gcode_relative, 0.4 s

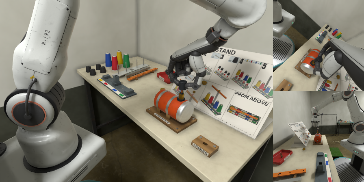R 443 -277 159, 0 -1 -100, 25 97 -1, 10, tips 25 44 154, 25 86 156, 9 64 89, -15 61 79, -31 60 72. Base. Camera -113 -430 431, 74 48 -46, 54 -84 -1

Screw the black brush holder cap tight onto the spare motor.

G91 G1 X0.2 Y0.4 Z-12.8 A0.1 B-0.1 C0.1 S0.0
